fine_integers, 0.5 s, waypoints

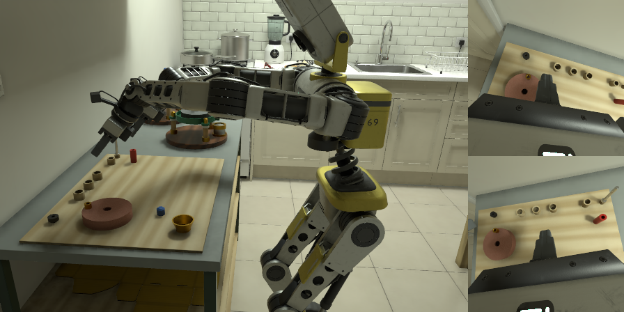R 621 -62 184, 61 0 -79, -1 -100 0, 0. L 683 105 185, 62 -3 -78, -5 -100 0, 0. Base. Camera 353 1119 575, -4 -93 -37, -100 4 2
62090,-6173,18436,-29701,109,-10206,0,68262,10514,18482,29491,-689,10356,0,0,0,0

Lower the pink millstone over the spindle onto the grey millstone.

62074,-6198,18450,-29708,315,-10310,36,68294,10321,18484,29381,-834,10496,35,-3,0,1497
